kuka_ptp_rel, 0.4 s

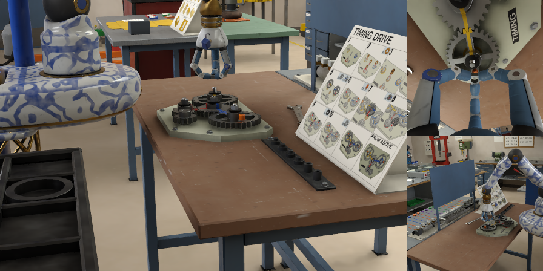R joints -40 36 -23 113 24 35 -125, 454 158 93, 0 1 -100, -58 81 1, 14, tips 0 -16 131, 13 7 131, -12 7 131. Torso joints 577. Base. Camera 34 -1599 452, 21 94 -28, 97 -22 -3

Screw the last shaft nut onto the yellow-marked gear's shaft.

PTP_REL {A1 1.82, A2 -0.10, A3 1.43, A4 0.90, A5 -1.78, A6 -1.45, A7 -4.99}
GRIP(0.5)
